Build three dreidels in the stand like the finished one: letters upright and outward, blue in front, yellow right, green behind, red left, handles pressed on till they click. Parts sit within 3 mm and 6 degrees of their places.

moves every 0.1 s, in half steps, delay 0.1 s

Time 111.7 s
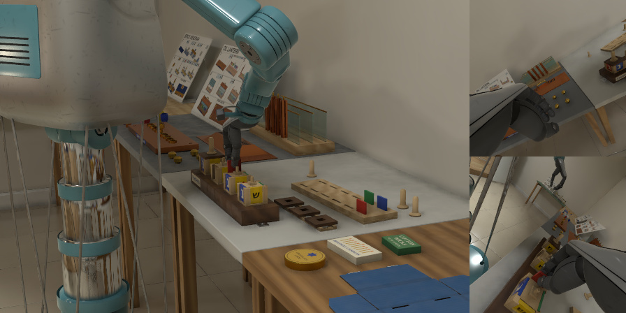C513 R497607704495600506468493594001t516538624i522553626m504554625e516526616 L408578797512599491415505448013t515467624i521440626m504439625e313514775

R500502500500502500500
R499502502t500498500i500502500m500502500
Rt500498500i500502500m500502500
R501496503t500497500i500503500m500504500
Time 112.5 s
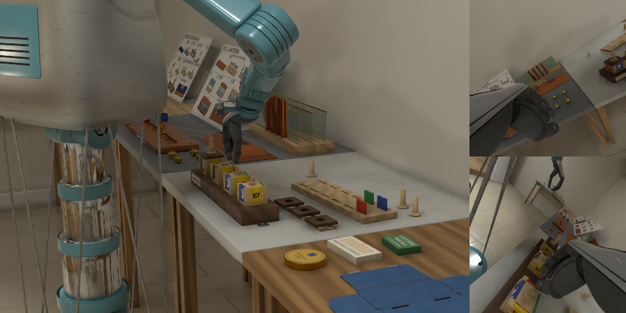C513 R498603704495600506469493595016t515531624i522562626m504562625e516525616 L408578797512599491415505448013t515467624i521440626m504439625e313514775

R557490477498530499500
R579510469498540499500
R601520460498550499500
R615524455498558499500
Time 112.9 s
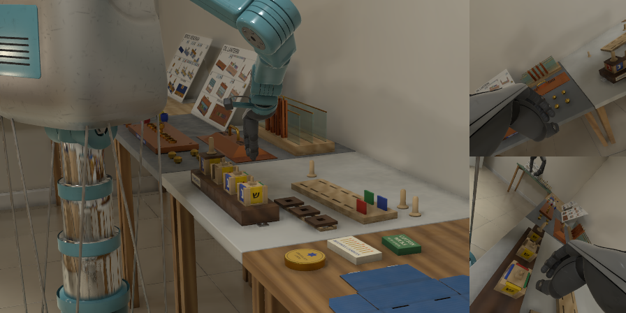C513 R511601699497600506493494600016t515531625i521562625m504562626e517519612 L408578797512599491415506448013t515467624i521440626m504439625e313514775

R620526454496560498500
R623526453496562498500
R623524453496562500500
R623526453496562500500
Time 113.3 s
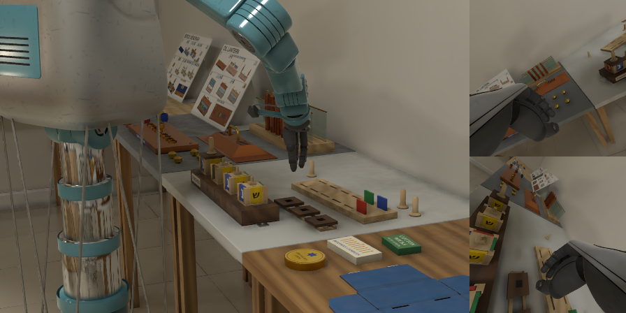C513 R537606690499600505536496593016t515531625i521562625m504562626e512519607 L408578797512599491415506448013t515467624i521440626m504439625e313514775

R623526453496562498500
R621526452496562500500
R616524454496558500500
R609522459496554500500
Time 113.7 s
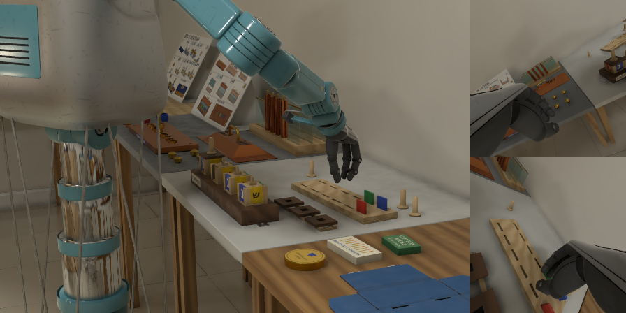C513 R562611679500600502572499569016t515531625i521562625m504562626e507528609 L408578797512599491415505448013t515467624i521440626m504439625e313514775

R589520467496546500500
R566516476498534499500
R540518487498520499500
R519518494498510499500
